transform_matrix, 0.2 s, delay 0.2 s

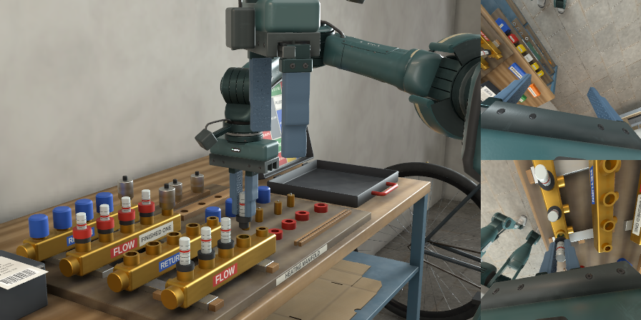R 437 -229 136, 0 0 -100, 71 -70 0, 15. L 504 230 362, 0 0 -100, 0 100 0, 110. Base. Camera 660 817 480, -20 -95 -24, -98 20 0
right matrix: 0.705 0.709 0.000 0.437 0.709 -0.705 -0.001 -0.229 0.000 0.001 -1.000 0.136; gripper: 0.015
left matrix: -1.000 -0.001 0.001 0.504 -0.001 1.000 0.000 0.230 -0.001 0.000 -1.000 0.362; gripper: 0.110
base: 0.000 0.000 0.000

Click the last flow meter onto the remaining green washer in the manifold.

right matrix: 0.704 0.710 0.000 0.438 0.710 -0.704 0.000 -0.230 0.000 0.000 -1.000 0.127; gripper: 0.012
left matrix: -1.000 -0.002 0.001 0.504 -0.002 1.000 0.000 0.230 -0.001 0.000 -1.000 0.362
